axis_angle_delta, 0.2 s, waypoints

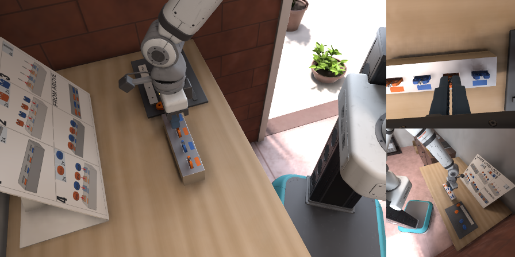R 91 -514 91, 0 -1 -100, -84 -54 0, 4. Base. Camera 542 -318 664, -60 -20 -78, -26 97 -5

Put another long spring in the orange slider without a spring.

position: -0.2 0.4 -0.2; gripper: 0.0
base: 0.0 0.0 0.0
